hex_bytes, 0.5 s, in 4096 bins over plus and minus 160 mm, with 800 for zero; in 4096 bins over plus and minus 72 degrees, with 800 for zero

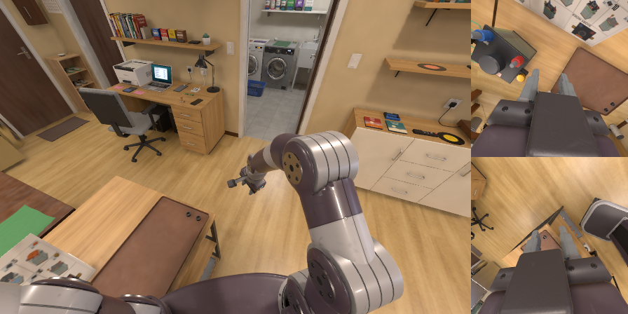R 56 605 451, -8 95 30, 58 29 -76, 40. L -587 632 20, -12 99 -1, 11 2 99, 42. Base. Camera 1687, 0 69 72, 100 0 0

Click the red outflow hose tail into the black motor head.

8017FD80380080080092787CD977517B48FF9C48EB800800800
